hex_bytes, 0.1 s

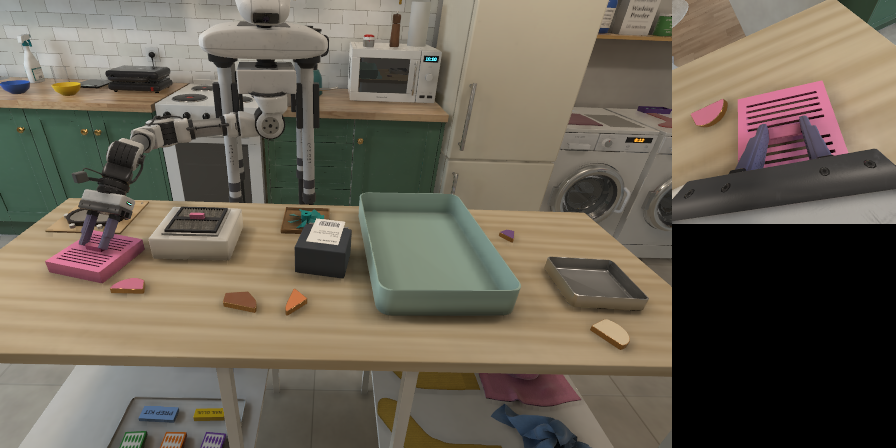R -556 517 781, -17 72 -67, -97 -1 24, 43. Base. Camera 567, 2 50 87, 100 -3 0

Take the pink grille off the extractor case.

8008008008008008006FA800800800
